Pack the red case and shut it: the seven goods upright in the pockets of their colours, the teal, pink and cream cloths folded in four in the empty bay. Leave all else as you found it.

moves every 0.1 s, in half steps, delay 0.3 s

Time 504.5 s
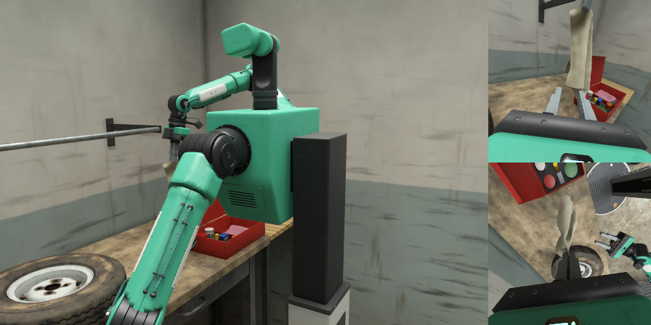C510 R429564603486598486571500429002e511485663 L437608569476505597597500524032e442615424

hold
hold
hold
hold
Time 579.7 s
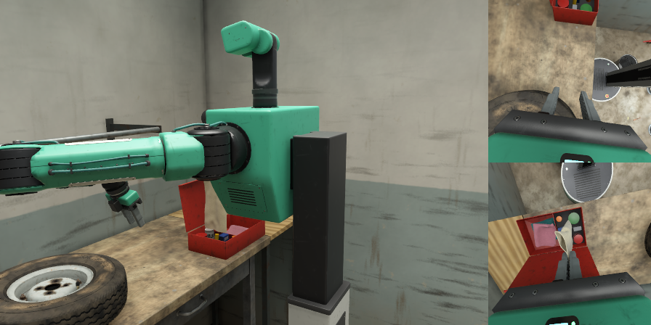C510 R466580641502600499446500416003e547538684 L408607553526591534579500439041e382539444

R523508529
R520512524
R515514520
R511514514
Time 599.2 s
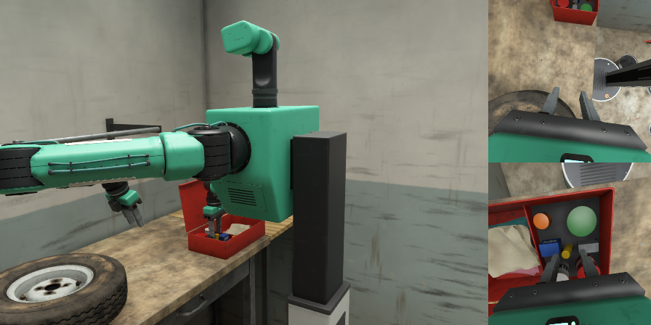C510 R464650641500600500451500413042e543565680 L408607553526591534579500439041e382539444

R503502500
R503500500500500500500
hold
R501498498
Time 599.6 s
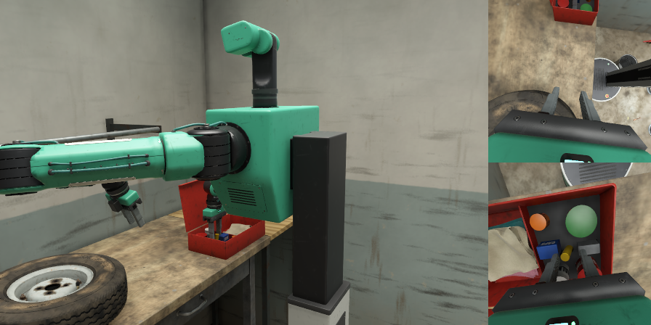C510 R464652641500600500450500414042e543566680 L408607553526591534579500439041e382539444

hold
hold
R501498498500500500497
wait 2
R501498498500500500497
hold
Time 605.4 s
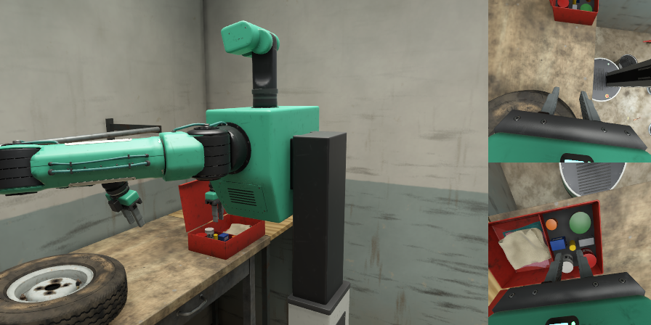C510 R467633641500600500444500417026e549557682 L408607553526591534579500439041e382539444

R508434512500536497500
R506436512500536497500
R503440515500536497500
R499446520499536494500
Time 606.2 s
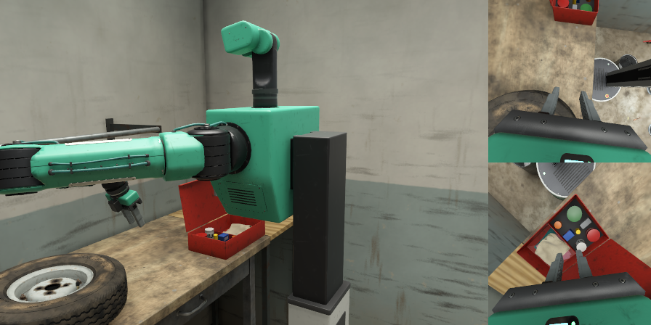C510 R470607647504600498409503458026e554548683 L408607553526591534579500439041e382539444

R491456527499534492500
R491454527499534492500
R489458527499536492500e478482502
R485462529500534490500
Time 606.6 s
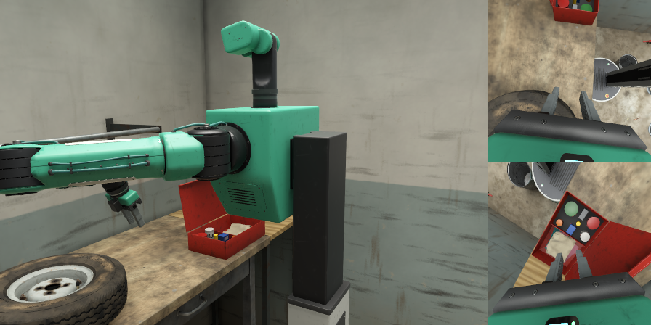C510 R467598653510599496402509480026e551546684 L408607553526591534579500439041e382539444

R479470532500530490500
R474478533502528488500
R468486536500528487500
R464492538500526487500e449486500
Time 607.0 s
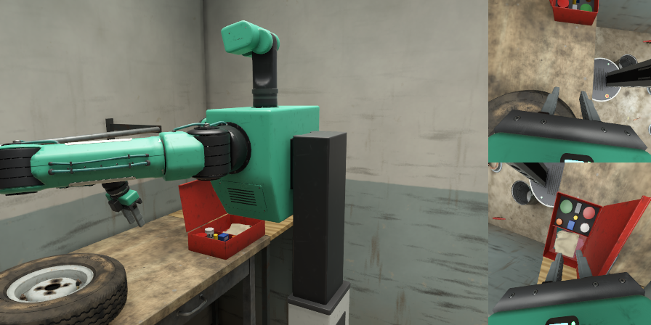C510 R464588660516598491402516509026e547542684 L408607553526591534579500439041e382539444

R463494537502524488500e444468499
R463492537502524488500e444460496 Le499502504
R463496537502524488500e444464493
R464502532502522488500e438474491
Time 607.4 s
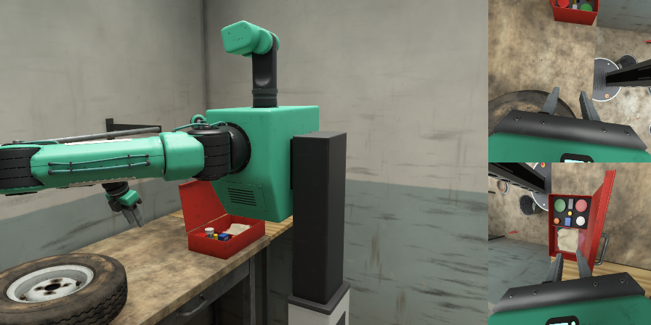C510 R458585667522597487407525527026e538540684 L408607553526591534579500439041e382539444

R463510530502516491500e446490490
R466518526501508496500e444504490
R468526523500504497500e449512490
R472530519500502497500e455514489
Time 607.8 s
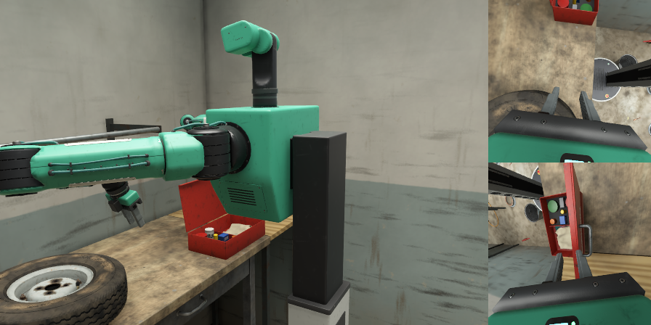C510 R448584676529594482418534545026e526533683 L408607553526591534579500439041e382539444

R484532510
R497534500500500500500
R505526497
R507516495
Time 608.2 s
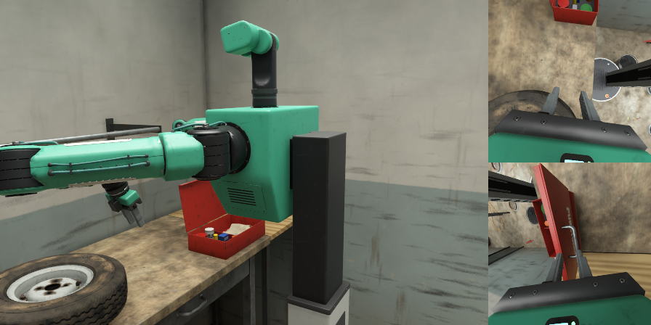C510 R441590682532593480421537549026e516534681 L408607553526591534579500439041e382539444

hold
hold
hold
R501498498
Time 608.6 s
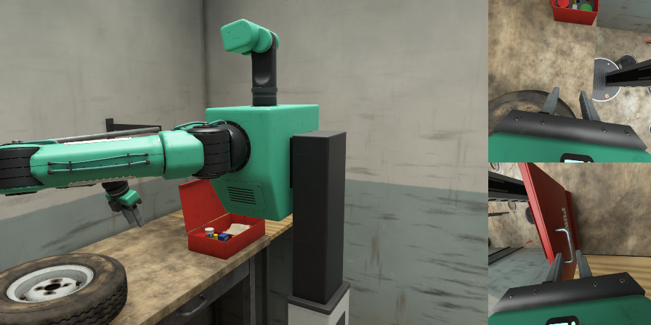C510 R440595682532593480421537549026e516537681 L408607553526591534579500439041e382539444

Re493512499 Le499508504
R504506498
R505514497500502500500
R507520495
R511528493
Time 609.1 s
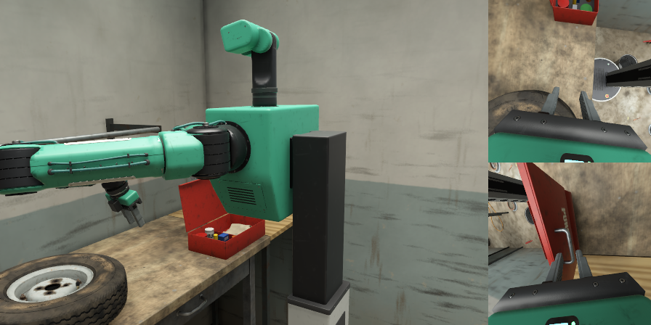C510 R440596682532593480421537549026e516538681 L408607553526591534579500439041e382539444

R511528493
R509528492
R511524493
R511520493
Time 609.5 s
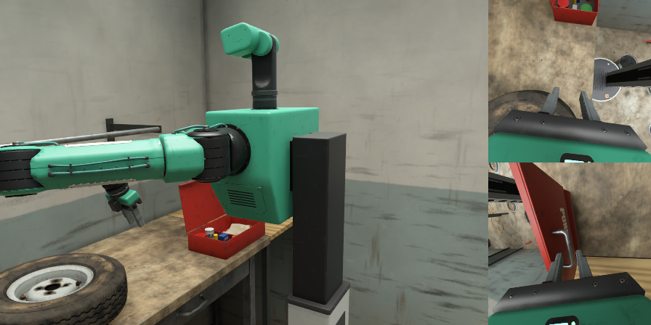C510 R441601681532593480422537550026e517540681 L408607553526591534579500439041e382539444

R511520493
R511520493
R508516493
R505510497
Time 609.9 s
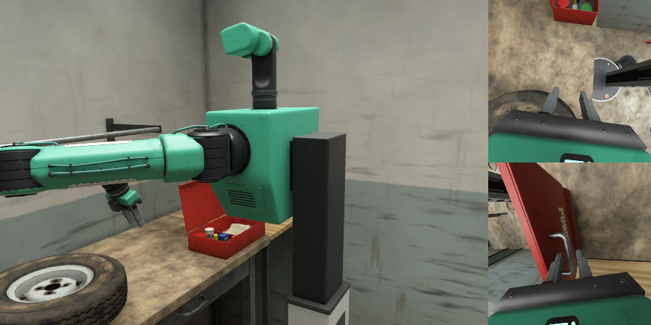C510 R443607680532593480422537550026e518543681 L408607553526591534579500439041e382539444

hold
hold
hold
R503498497500500500496
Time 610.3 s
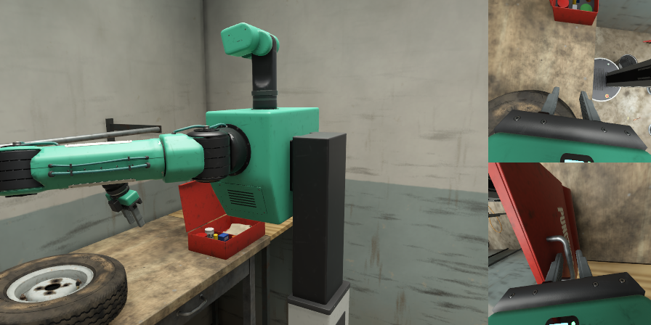C510 R444611679532593480422537550026e520544681 L408607553526591534579500439041e382539444

hold
R501498498500500500496
hold
R501498498500500500496
hold
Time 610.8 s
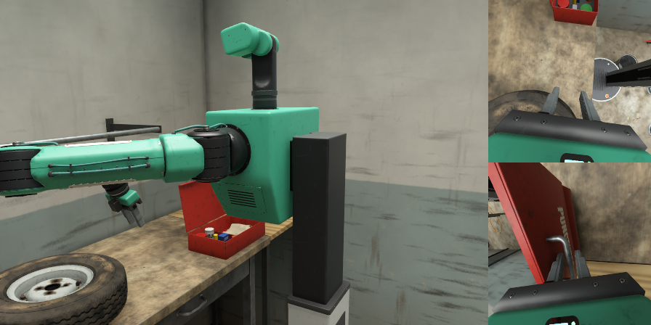C510 R445611679532593480422537550022e520545681 L408607553526591534579500439041e382539444

R503498497500500500496
hold
R501498498500500500497
hold
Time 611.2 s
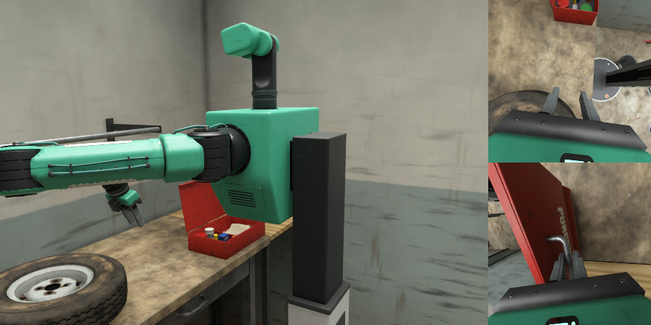C510 R444611679532593480422538550015e519545681 L408607553526591534579500439041e382539444

hold
hold
R503498500500500500497
R503498500500500500506
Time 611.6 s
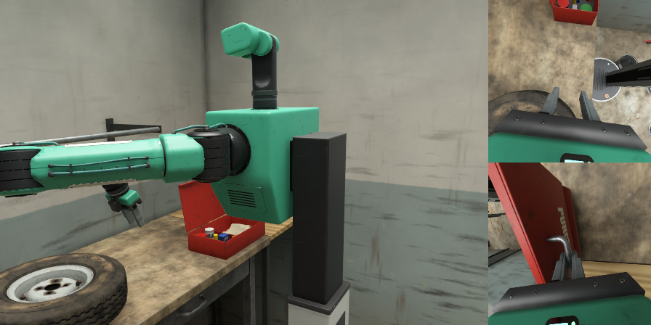C510 R444611679532593480422538550010e519545681 L408607553526591534579500439041e382539444

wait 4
R511494493502500501500
R520492488502498504500
R528490481503498505500
R535488479503498505500
R537490476503498505500
R536492478502498504500
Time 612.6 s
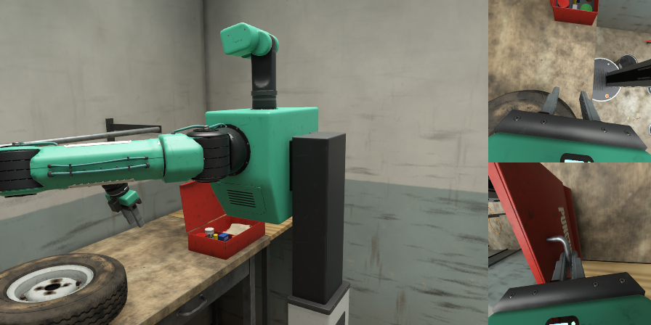C510 R446610678530593481421536550010e522544682 L408607553526591534579500439041e382539444

R536494478502498504500
R536496478503498505500
R537498476503498505500
R537500476503498503500e530494501
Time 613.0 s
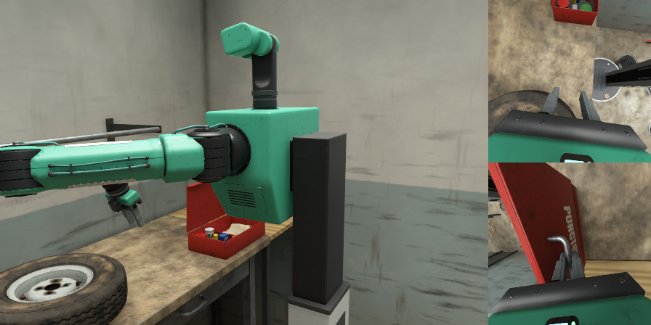C510 R453608674526595483420531551010e532543684 L408607553526591534579500439041e382539444

R537502476503498503500e533494501
R534506476503498505500e531500500
R534508476503498505500e534502499
R534510476503498505500
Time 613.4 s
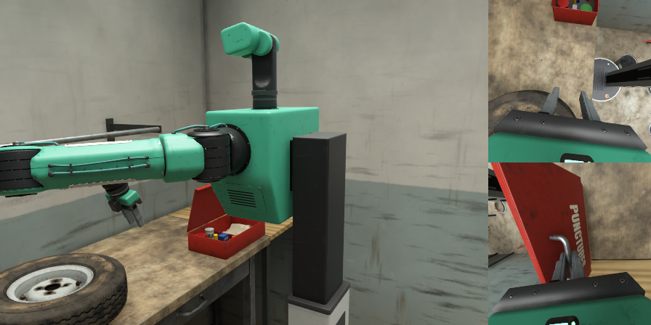C510 R461609669523596486419527552010e541542684 L408607553526591534579500439041e382539444

R533512478503498505500
R533514478502498504500
R533516478503498503500
R532518480505498504500
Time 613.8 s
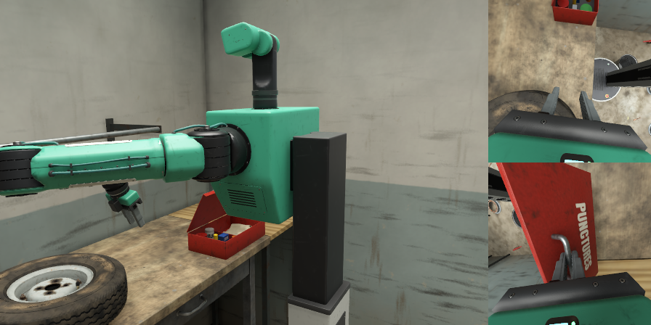C510 R467610665519597488418522552010e550542684 L408607553526591534579500439041e382539444

R529518480503498505500
R529520480503498505500
R528524481503500505500
R528524481503500505500
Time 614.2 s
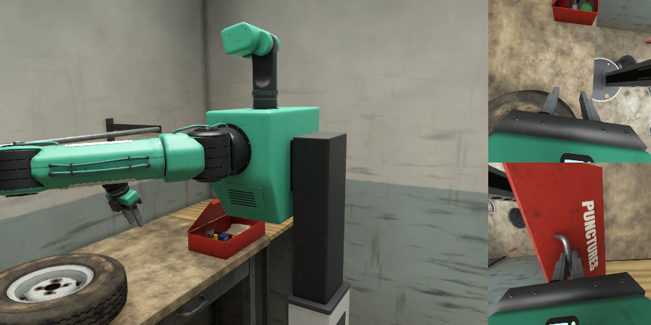C510 R474614660515598491417518553010e557543683 L408607553526591534579500439041e382539444

R525526482502498504500
R524528483502498504500
R523528485503500505500
R523530485505500504500
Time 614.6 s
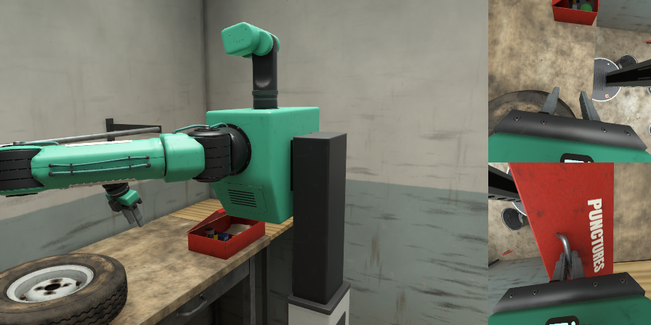C510 R481620656510599494416512553010e564545682 L408607553526591534579500439041e382539444

R520532485503500503500
R518532487502498504500
R513524490502500504500
R509516492503500503500
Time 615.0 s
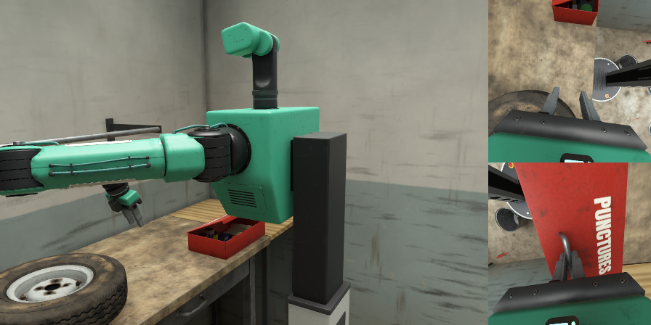C510 R485628653506600496416507553010e568546681 L408607553526591534579500439041e382539444

hold
hold
hold
R504502495
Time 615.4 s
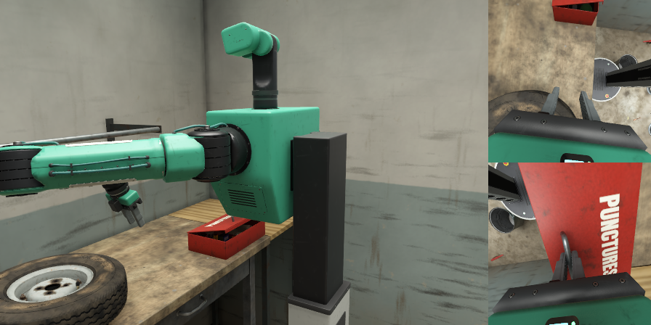C510 R488634652503600498416503553010e570547680 L408607553526591534579500439041e382539444

R505508494
R506512492499500502500
R506514492
R506514492500500500500
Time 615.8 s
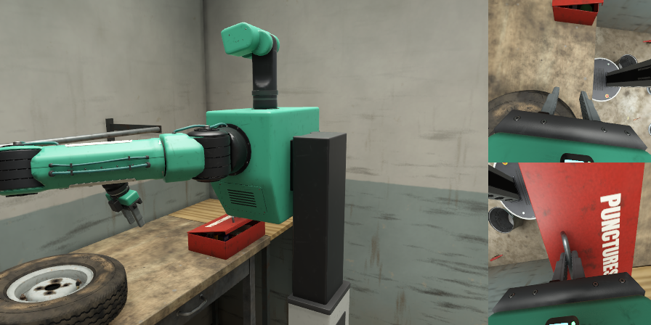C510 R488635652503600499415503553010e570548680 L408607553526591534579500439041e382539444

R505512494502500501500
R504510495
R504508495502500501500
R504508495
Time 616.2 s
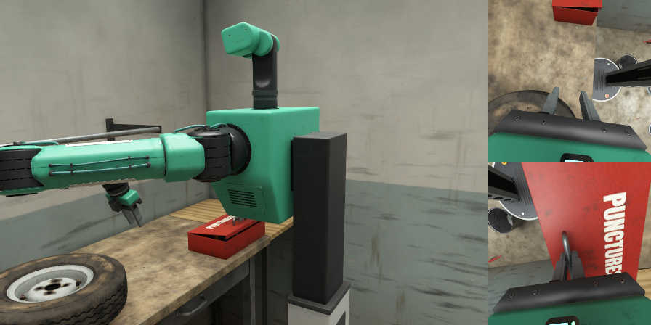C510 R489638651502600499415503553010e570549680 L408607553526591534579500439041e382539444

R504506495e495496503
R502504494499500502500
R501502496
R501500496500500500500
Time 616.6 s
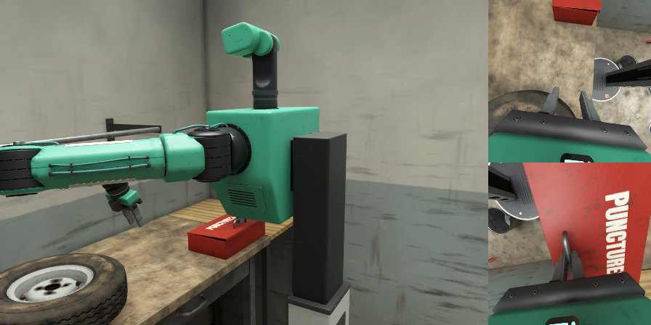C510 R490641651501600500415501553010e570549680 L408607553526591534579500439041e382539444

hold
hold
hold
hold
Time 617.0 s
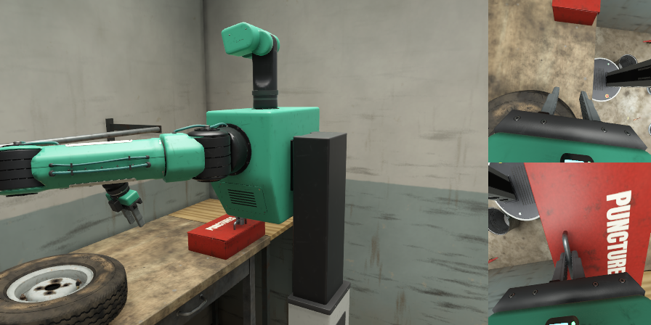C510 R490642650500600500415500553010e570549680 L408607553526591534579500439041e382539444

R501498496
R501500496
R501502496
R501502496
R501502496
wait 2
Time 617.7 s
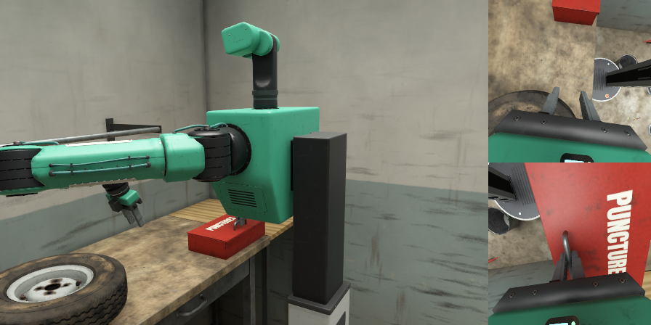C510 R490643650500600500415500553010e570549680 L408607553526591534579500439041e382539444

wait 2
R501502496500500500514 L501498498500500500508
hold
R501500498
hold
R503496500500500500521 L503498497500500500509
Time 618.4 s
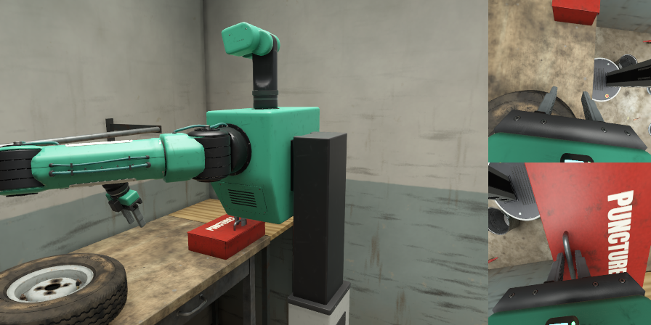C510 R490643650500600500415500553024e570549680 L408607553526591534579500439049e382539444

R501494498
R501486498500500500503 L501498498500500500508
R501478498
R501466498500500500504 L501500498500500500509
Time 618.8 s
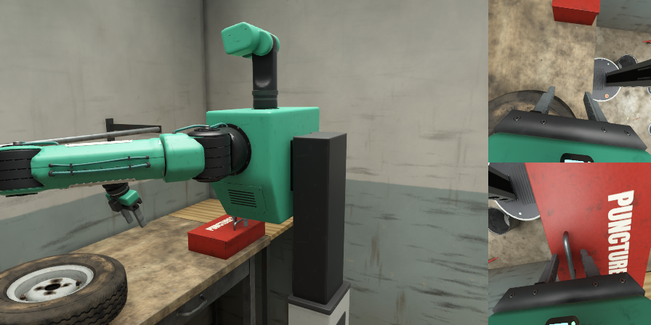C510 R490643650501600500415501553045e570549680 L408607553526591533579500439058e382539444

R500456497
R500448497502500501508 L503498497500500500509
R503444497
R502436494500500500521 L500498497500500500509
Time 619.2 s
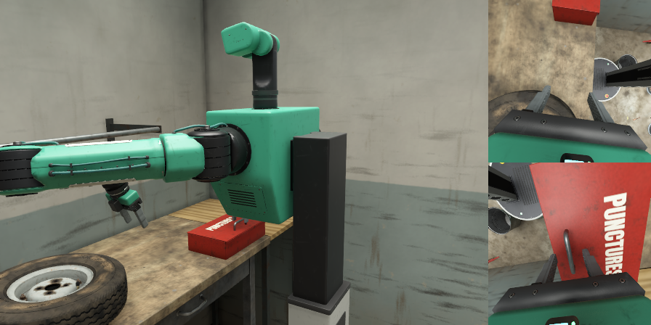C510 R490638650501600500415501553051e571548680 L408607553526591533579500439075e382539444

R505428491
R505424491500500500521 L501500498500500500508
R506424489
R505434491500500500509 L503498497500500500509
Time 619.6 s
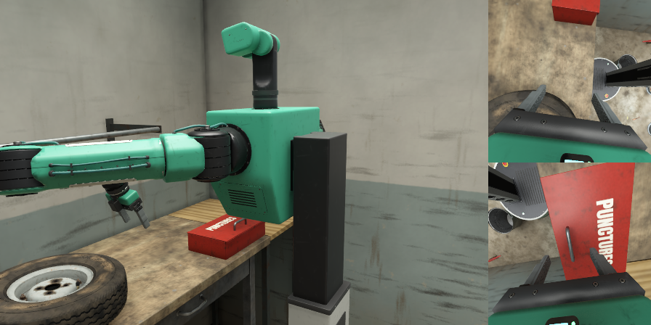C510 R490624649500600500415500553080e575545679 L408607553526591533579499439093e382539444

R503450493
R504470495
R503488497
R501496498
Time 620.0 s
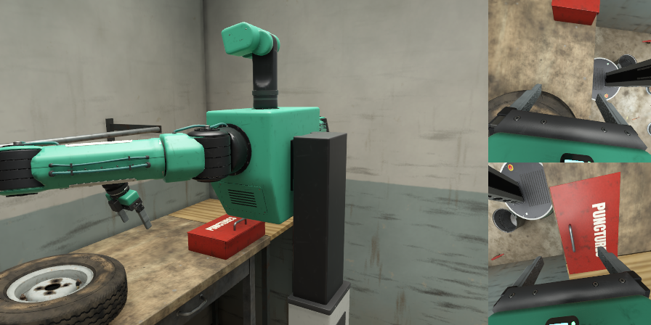C510 R491609648500600500415500553109e579541678 L408607553526591533579499439110e382539444

hold
hold
hold
hold
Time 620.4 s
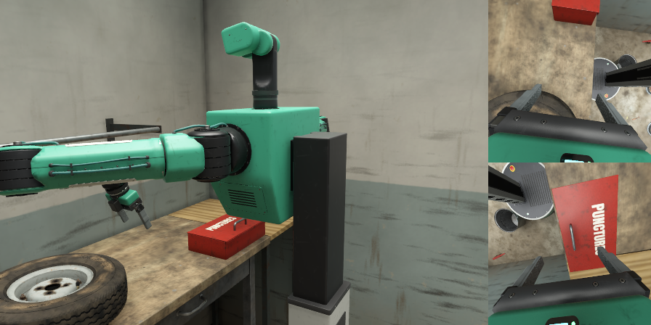C510 R492607648500600500415500553109e580541677 L408607553526591533579499439110e382539444

hold
hold
hold
hold
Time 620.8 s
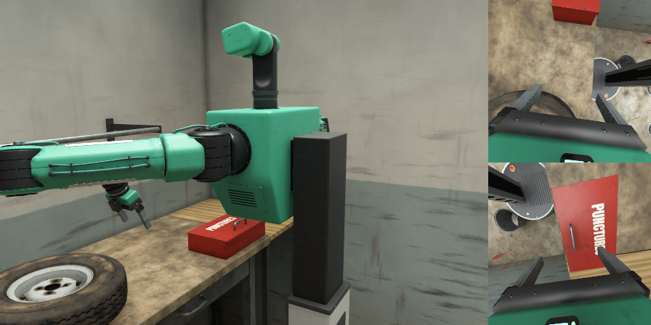C510 R492607648500600500415500553109e580541677 L408607553526591533579499439110e382539444

hold
hold
hold
hold
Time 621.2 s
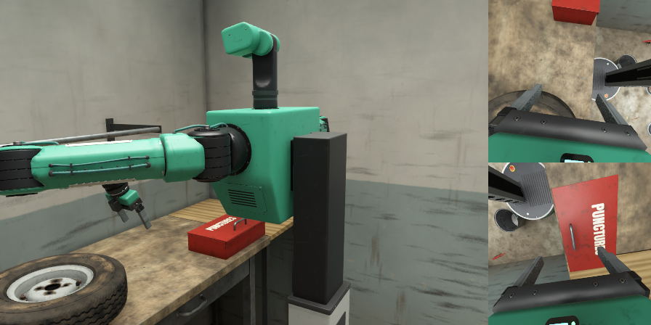C510 R492607648500600500415500553109e580541677 L408607553526591533579499439110e382539444

done
